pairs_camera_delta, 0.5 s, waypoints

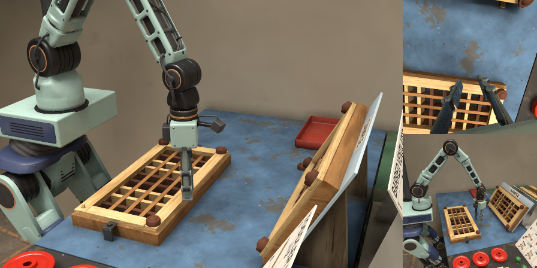R -33 129 1169, 3 92 38, -2 38 -93, 44. Base. Camera 658, -3 -92 -38

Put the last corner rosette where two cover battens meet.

position x=+151 y=-51 z=+110 rotation rx=+1.2 ry=+26.9 rz=+11.1 | base forward=+0 left=+0 turn_left=+0.0
